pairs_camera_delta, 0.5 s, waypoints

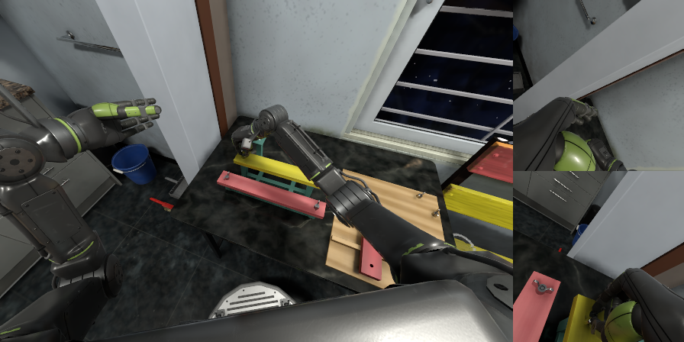R -49 -65 712, -1 60 80, -82 -46 34, 0, tips 12 37 123, 16 59 125, 7 44 68, -9 40 60, -21 40 54. L -217 -134 399, 87 -32 38, 49 37 -79, 96, tips 15 12 123, 21 -106 124, 4 -106 125, -13 -107 122, -28 -104 102. Base. Head -8 52. Camera 666, 0 -61 -79

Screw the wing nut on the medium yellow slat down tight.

R: position x=-1 y=+1 z=+2 rotation rx=-0.6 ry=+31.2 rz=+40.9 thumb thumb_x=+3 thumb_y=+3 thumb_z=-1 index index_x=+0 index_y=-7 index_z=-2 middle middle_x=+0 middle_y=+0 middle_z=+0 ring ring_x=-1 ring_y=+1 ring_z=-2 little little_x=+0 little_y=+0 little_z=+0 | L: position x=+0 y=+0 z=+0 | base forward=+0 left=+0 turn_left=+0.0
